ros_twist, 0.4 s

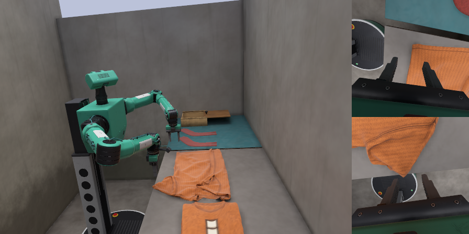R 415 -242 121, 1 0 -100, 7 -100 0, 50. L 472 262 119, 0 1 -100, 100 1 0, 56. Base. Camera 722 -1559 840, -12 95 -28, 99 10 -8

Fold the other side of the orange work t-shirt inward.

right_twist: {linear: {x: -0.001, y: 0.004, z: -0.010}, angular: {x: 0.00, y: 0.01, z: 0.68}}
right_gripper: {position: 0.050}
left_twist: {linear: {x: 0.004, y: 0.001, z: -0.011}, angular: {x: 0.00, y: 0.00, z: 0.00}}
left_gripper: {position: 0.056}
cmd_vel: {linear: {x: 0.000, y: 0.000}, angular: {z: 0.000}}
